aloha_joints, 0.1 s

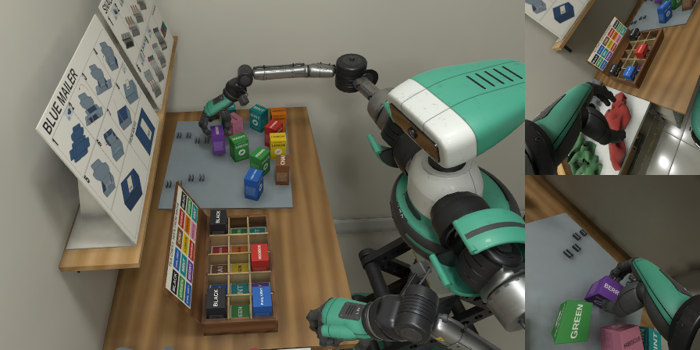R joints 116 83 -108 78 98 -50 -9, 555 -553 102, 0 0 -100, 100 2 0, 39, tips 15 20 124, 24 74 125, 6 74 125, -10 40 58, -21 40 52. L joints 113 101 -74 130 111 -75 -7, 377 297 243, 0 0 -100, -77 64 0, 60, tips 15 -9 125, 24 -84 126, 6 -84 125, -10 -40 66, -21 -39 59. Torso joints 191. Base. Camera 571 683 1026, -10 -73 -68, -99 14 -1
[1.972, 1.756, -1.296, 2.273, 1.944, -1.318, -0.122, 0.62, 0.015, -0.009, 0.125, 0.024, -0.084, 0.126, 0.006, -0.084, 0.125, -0.010, -0.040, 0.066, -0.021, -0.039, 0.059, 2.028, 1.454, -1.891, 1.358, 1.709, -0.880, -0.157, 0.41, 0.015, 0.020, 0.124, 0.024, 0.074, 0.125, 0.006, 0.074, 0.125, -0.010, 0.040, 0.058, -0.021, 0.040, 0.052, 0.191, 0.000, 0.000, 0.000]

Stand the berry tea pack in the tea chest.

[1.971, 1.756, -1.297, 2.273, 1.944, -1.317, -0.123, 0.62, 0.015, -0.009, 0.125, 0.024, -0.084, 0.126, 0.006, -0.083, 0.125, -0.010, -0.040, 0.065, -0.021, -0.039, 0.059, 2.059, 1.449, -1.858, 1.406, 1.656, -0.939, -0.084, 0.26, 0.016, 0.029, 0.122, 0.023, 0.069, 0.125, 0.006, 0.069, 0.124, -0.010, 0.041, 0.056, -0.021, 0.041, 0.051, 0.191, 0.000, 0.000, 0.000]
